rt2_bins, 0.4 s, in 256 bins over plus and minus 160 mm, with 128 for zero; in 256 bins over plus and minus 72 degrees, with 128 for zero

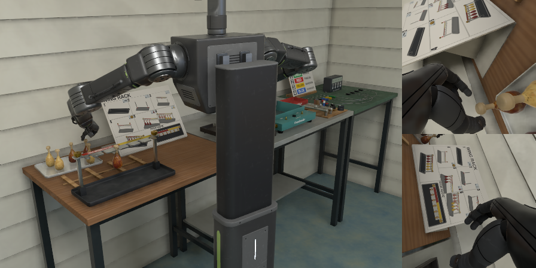R 521 -328 1061, 57 -3 -82, 56 74 37, 50, tips 12 8 105, 20 71 105, 5 70 105, -8 34 55, -18 33 50. L 684 287 971, 57 26 -78, -41 91 0, 23, tips 12 -15 104, 12 -64 105, 5 -37 62, -8 -33 56, -18 -32 50. Base. Camera -999 740 1534, 80 -51 -32, -54 -84 -2

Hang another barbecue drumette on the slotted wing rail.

0 128 128 128 128 128 128 97 128 128 128 128 128 128 128 128 128 128 128 128 128 128 128 133 131 120 128 128 128 212 128 124 128 128 133 128 128 128 128 128 128 128 128 128 128 128 128 128
